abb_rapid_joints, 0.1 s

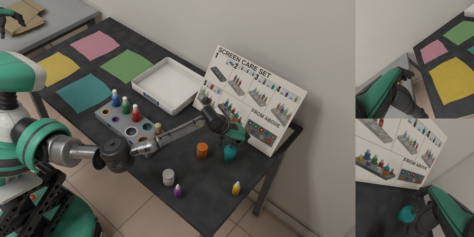R joints -6 110 29 48 98 -64 10, 551 -740 95, -1 0 -100, 76 -65 0, 71, tips 15 4 124, 24 90 126, 7 90 125, -10 40 66, -21 39 59. L joints 147 86 -74 111 94 -101 26, 469 382 215, 0 0 -100, -100 0 0, 96, tips 15 12 123, 21 -106 124, 4 -106 125, -13 -107 122, -28 -104 102. Torso joints 59. Base. Camera -216 -1005 1124, 55 37 -75, 56 -83 1
T_ROB_R: MoveAbsJ [-5.6,109.7,29.4,47.7,97.5,-63.7,10.1], vmax, fine, tool0;
T_ROB_R: g_MoveTo 71.4;
T_ROB_R: Set_thumb [15.0,3.8,124.3];
T_ROB_R: Set_index [23.9,90.1,125.6];
T_ROB_R: Set_middle [6.7,90.3,125.3];
T_ROB_R: Set_ring [-9.7,40.3,65.8];
T_ROB_R: Set_little [-21.3,39.3,59.4];
T_ROB_L: MoveAbsJ [146.9,85.9,-73.8,111.4,94.0,-101.0,25.8], vmax, fine, tool0;
T_ROB_L: g_MoveTo 96.0;
T_ROB_L: Set_thumb [15.1,12.0,123.1];
T_ROB_L: Set_index [21.1,-105.7,124.2];
T_ROB_L: Set_middle [4.0,-106.2,125.3];
T_ROB_L: Set_ring [-12.5,-106.9,121.6];
T_ROB_L: Set_little [-28.1,-104.4,102.2];
Set_torso [58.6];
Set_base [0.0,0.0,0.0];

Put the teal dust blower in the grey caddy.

T_ROB_R: MoveAbsJ [-5.5,109.3,29.2,48.1,97.3,-63.4,10.2], vmax, fine, tool0;
T_ROB_R: g_MoveTo 71.1;
T_ROB_R: Set_thumb [15.0,4.3,124.3];
T_ROB_R: Set_index [23.9,89.1,125.6];
T_ROB_R: Set_middle [6.7,89.3,125.3];
T_ROB_R: Set_ring [-9.8,40.3,65.9];
T_ROB_R: Set_little [-21.1,39.3,59.5];
